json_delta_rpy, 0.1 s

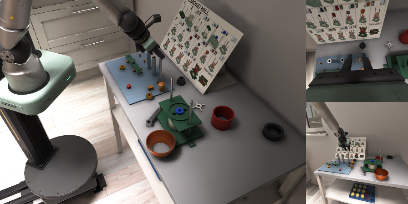R 513 275 169, 41 42 -81, 72 -70 0, 30. Camera 821 -591 806, -26 66 -71, 93 36 -1

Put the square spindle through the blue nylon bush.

{"arm": {"position": {"x": -0.1, "y": 0.3, "z": -7.7}, "rotation": {"roll": -0.1, "pitch": -0.1, "yaw": -0.2}}}
